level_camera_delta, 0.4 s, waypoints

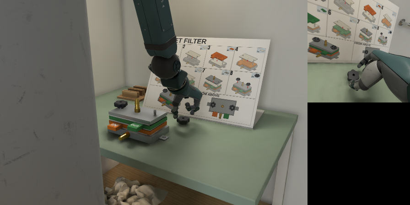R 94 320 844, -15 93 33, 91 0 42, 31, tips 14 15 124, 16 79 125, 6 44 74. Base. Camera 361, -1 32 95, 100 2 0

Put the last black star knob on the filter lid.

R498520502500500500499t500500500i500500500m500500500 B500500500
